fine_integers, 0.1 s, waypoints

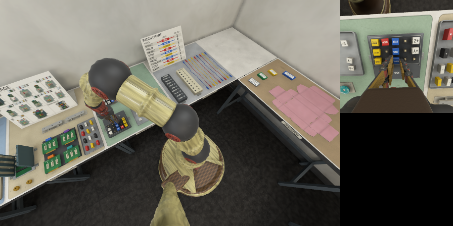R 560 265 56, 0 0 -100, 12 99 0, 20. Camera 28 156 885, 35 -28 -89, -62 -79 1
55970,26540,5633,1946,31349,-32,1985

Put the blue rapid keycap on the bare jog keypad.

55946,26544,5708,1872,31390,-76,2438
